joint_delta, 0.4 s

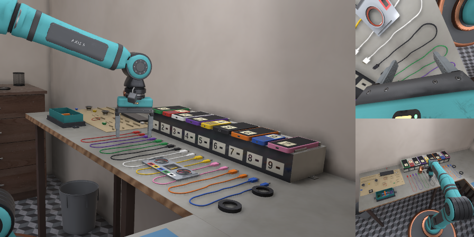R joints -6 -14 122 1 71 -81, 496 52 66, -1 1 -100, -100 5 1, 94. Camera 289 -1100 360, 29 94 -20, 96 -29 5

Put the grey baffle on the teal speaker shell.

R645557457493484197500
